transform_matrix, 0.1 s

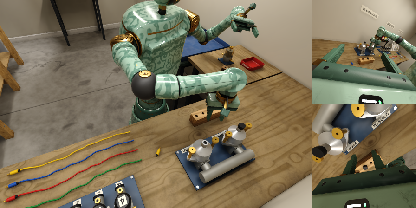R 536 -132 153, 0 2 -100, -74 -67 -1, 45. L 379 326 333, 63 -78 -7, -76 -63 16, 110. Base. Camera 656 -627 701, -47 49 -74, 70 71 3
right matrix: 0.669 -0.743 -0.001 0.536 -0.743 -0.669 0.019 -0.132 -0.015 -0.012 -1.000 0.153; gripper: 0.045
left matrix: 0.170 -0.760 0.627 0.379 0.049 -0.629 -0.776 0.326 0.984 0.162 -0.070 0.333; gripper: 0.110
base: 0.000 0.000 0.000

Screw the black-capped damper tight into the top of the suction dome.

right matrix: 0.943 -0.334 -0.006 0.519 -0.334 -0.942 0.024 -0.105 -0.014 -0.020 -1.000 0.145
left matrix: 0.169 -0.761 0.627 0.379 0.049 -0.629 -0.776 0.326 0.984 0.162 -0.070 0.333
